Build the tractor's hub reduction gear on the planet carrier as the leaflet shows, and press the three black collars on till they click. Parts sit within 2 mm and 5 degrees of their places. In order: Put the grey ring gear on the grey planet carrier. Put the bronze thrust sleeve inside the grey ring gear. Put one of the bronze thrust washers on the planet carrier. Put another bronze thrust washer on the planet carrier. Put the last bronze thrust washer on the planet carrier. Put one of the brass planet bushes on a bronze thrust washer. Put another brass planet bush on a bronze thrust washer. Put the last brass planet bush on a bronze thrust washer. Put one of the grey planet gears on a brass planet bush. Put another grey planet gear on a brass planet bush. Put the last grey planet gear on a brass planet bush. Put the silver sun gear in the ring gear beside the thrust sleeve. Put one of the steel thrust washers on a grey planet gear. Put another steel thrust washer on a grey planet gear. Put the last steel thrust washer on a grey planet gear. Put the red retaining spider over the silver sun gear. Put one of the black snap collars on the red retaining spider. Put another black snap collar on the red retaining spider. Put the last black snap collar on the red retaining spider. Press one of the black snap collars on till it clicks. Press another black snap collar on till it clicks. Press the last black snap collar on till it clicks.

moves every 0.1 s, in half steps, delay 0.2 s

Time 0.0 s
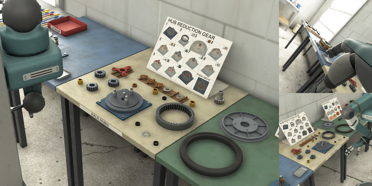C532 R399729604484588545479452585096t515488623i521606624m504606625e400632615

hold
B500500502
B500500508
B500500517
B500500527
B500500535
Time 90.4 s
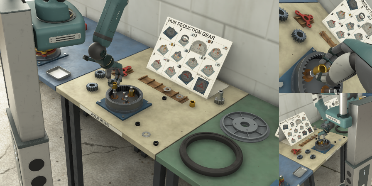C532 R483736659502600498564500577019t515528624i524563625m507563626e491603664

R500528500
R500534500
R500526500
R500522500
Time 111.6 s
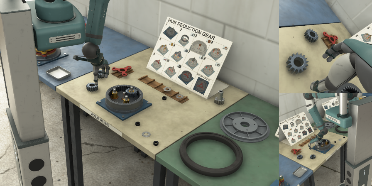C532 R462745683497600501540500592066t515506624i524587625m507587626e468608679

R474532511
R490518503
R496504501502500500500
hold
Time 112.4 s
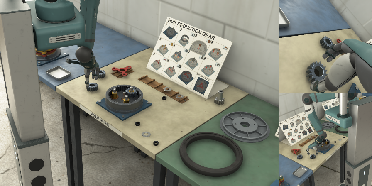C532 R452751688494600502534500594066t515506624i524587625m507587626e456614683

R502524500
R500524500
R500518500
R502510500
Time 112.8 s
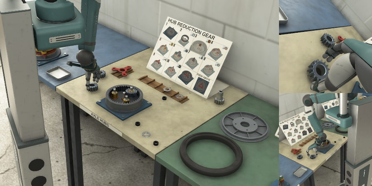C532 R453756688493600502536501593066t515506624i524587625m507587626e456618682

hold
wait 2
Rt500505500i500494500m500495500
hold
Rt500505500m500495500
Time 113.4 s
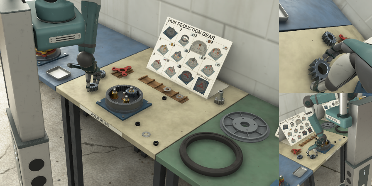C532 R453758689493600502536501593066t515506624i524587625m507587626e456620682

Rt500505500i500495500m500495500
Ri500495500m500495500
Rt500504500i500495500m500494500
Rt499499500i500501500m500494500
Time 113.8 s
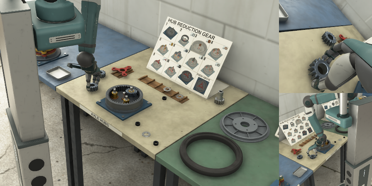C532 R453758689493600502536501593055t516512624i524581625m507582626e456620682

Rt499501500i500499500m500499499
Rt500506500i500497500m500498499
Rt501513499i500494500m499496499
Rt501515498i499494499m499494498
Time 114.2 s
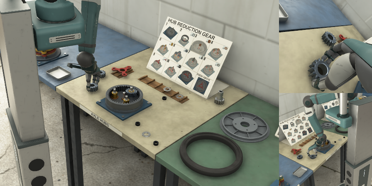C532 R453758689493600502536501593051t515512624i524580625m507577626e456620682

Rt501513498i499494499
R500492500t501514498i499492499m500493498
R500476498m500493499
R507454493500502500500
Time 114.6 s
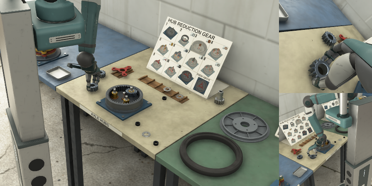C532 R453758689493600502536501593048t516515624i523578625m506577625e456620682

R517432482500506500500
R533422468500514500500
R551428451500520500500
R565444436500526498500
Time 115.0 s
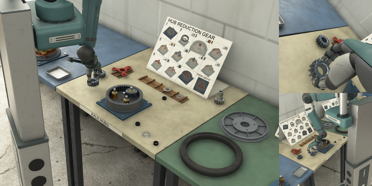C532 R455747686493600502539500592047t516515624i523578625m507577625e458613682

R573458429500530498500
R577470426498534498500
R580480422498536498500
R582486423498536498500
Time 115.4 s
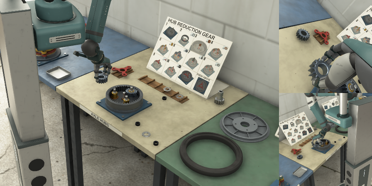C532 R468737674494600504556500583047t516515624i523578625m507577625e472603677

R582488421498538498500
R582488421498538498500
R580488420498538500500
R570498431498534500500
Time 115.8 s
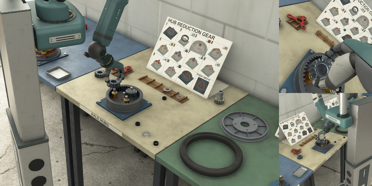C532 R484734658496600504575500566047t516515624i523578625m507577625e492602664

R552516449498524500500
R530524470498514498500
R514514486
hold
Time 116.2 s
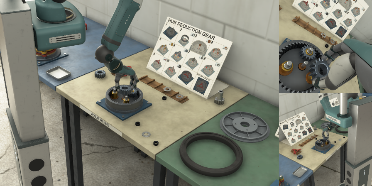C532 R496735646497600504587501549047t516515624i523578625m507577625e505602648

hold
hold
R500502502498498500500
R500508502498496500500
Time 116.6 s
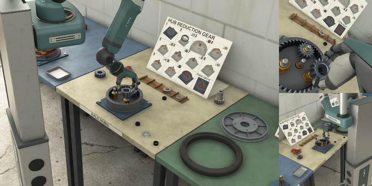C532 R497736645498600504588500548047t516515624i523578625m507577625e507604646

R500518502t499514498i500493499
R500526500
R500528500
R500524500
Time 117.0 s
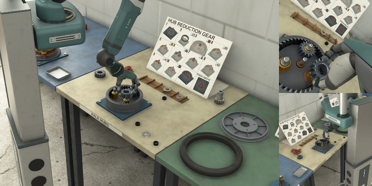C532 R497739645498600503587500549047t515515624i523578625m507577625e507605646

R500518500
R500516500
R500520500t502513498
R500524498
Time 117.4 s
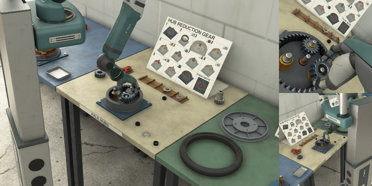C532 R497744645498600503587500549047t514515624i523578625m507577625e507611646

R500518498
hold
hold
hold
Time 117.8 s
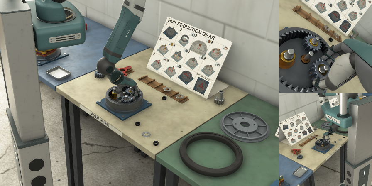C532 R498748645498600503587500549047t515515624i523578625m507577625e506615646

R500500500t501507500i500496500m500497500
Rt500499500i500499500m500499500
Rt500498500i500502500m500502500
Rt500496500i500504500m500504500
Rt500492500i500510500m500511500
Rt500491500
Rt500490500i500505500m500506500
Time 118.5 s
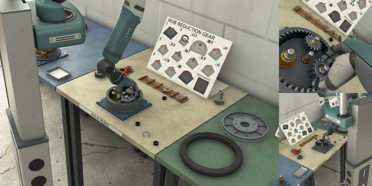C532 R497748645498600503587500549053t515512624i524581625m507580626e506615646

Rt500490500
R496500497t500490499
hold
Rt499491499
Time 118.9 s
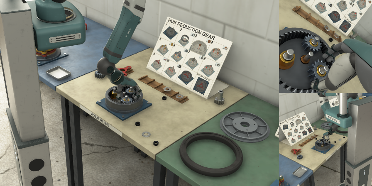C532 R498748645498600503587500549064t516508625i524588626m507588626e506615646

Rt499490499
hold
Rt499490499
Rt499489499
R494486499498498500500
R491460505498496500500m499500499
R483444524500488500500t498490499
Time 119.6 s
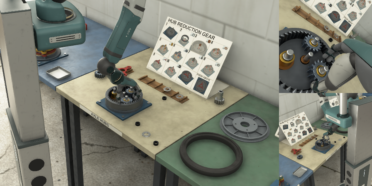C532 R498748646498600503587500549065t516507624i524588626m507587626e506615646

R470448554500476500500t500501500
R458468581498466500500t500507501
R452488596498460500500t501508501
R450504600498460498500
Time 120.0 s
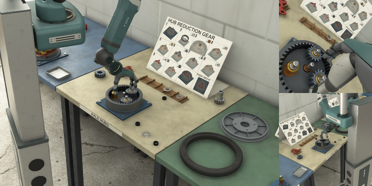C532 R494738652498600502581500559073t514499624i524588626m506587625e503606651

R446514599500462498500
R445520601500464498500
R445520601500466500500t500501500
R445520601498468500500
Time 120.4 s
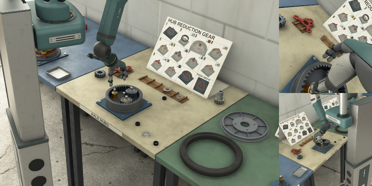C532 R484739672499600500561500579067t515506624i524588626m506587625e488602667

R446520599500470498500
R446520599500470498500
R446520599500472498500
R446518599500476498500
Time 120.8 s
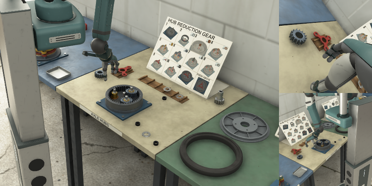C532 R474744693501600500542500591066t515506624i524588626m506587625e473603677

R446518599500478498500
R451522590500480498500
R459526573500484498500
R473522549500490500500
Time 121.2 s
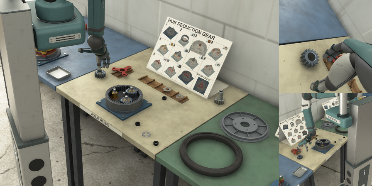C532 R464748713502600499525500597066t515506624i524588626m506587625e460606682

hold
R495502503
hold
hold
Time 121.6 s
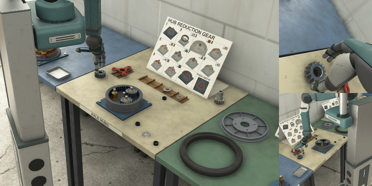C532 R459751722503600499519501598066t515506624i524588626m506587625e454611684

R502510500
R504520501
R504526501
R504524501
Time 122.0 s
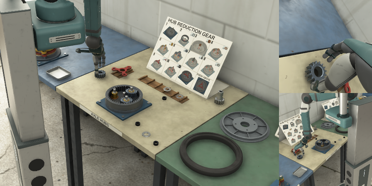C532 R459753722503600499519501598066t515506624i524588626m506587625e454611684

R502520498
R500514500
R500508500
hold
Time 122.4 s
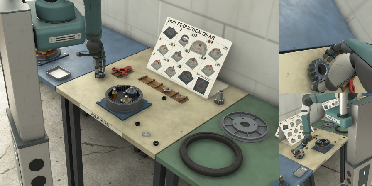C532 R460757722503600499520501598066t515506624i524588626m506587625e454616683

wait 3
Rt500505500i500496500m500495500
hold
Ri500496500m500495500
Rt500504500i500495500m500495500
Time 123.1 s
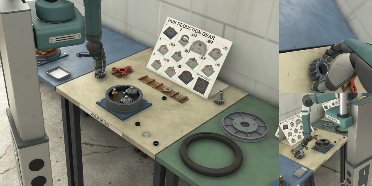C532 R460758722503600499520501598065t515507624i524587626m506587625e454618683

Rt500504500m500495500
Rt500504500i500495500
Rt500504500i500499500m500496500
Rt500499500m500496500
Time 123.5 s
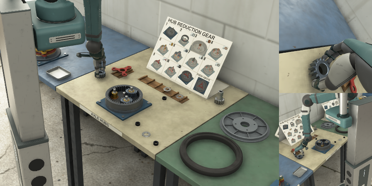C532 R460758722503600499520501598053t515512624i524581626m506580625e454618683

Rt500502500i500499500m500499500
Rt500507499i500496499m500498499
Rt500513498i500494499m500496499
Rt500514498i500494499m500495499
R500498500i500493500m500493499
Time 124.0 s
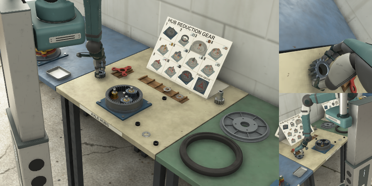C532 R460758722503600499520501598050t516513624i524580625m506578625e454618683

R500484498t501513499i499492500
R503468494500502500500
R512454473500504500500i499493499
R519446448500506500500
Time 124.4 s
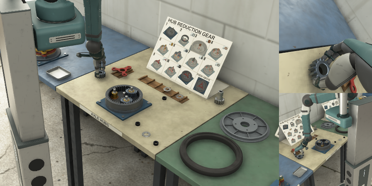C532 R460757722503600499520501598048t515515624i524579626m506577625e454617683

R529452423500510500500
R535462410500514500500
R538472402500516498500
R538474402498516498500
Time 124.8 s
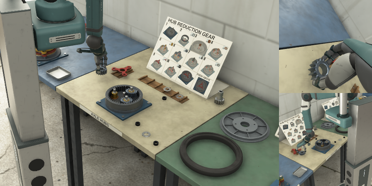C532 R463748712503600499524500597047t515515625i523579625m506577625e458607683

R540476403498518498500
R540476401498520498500
R540476401498522500500
R540476403498524500500
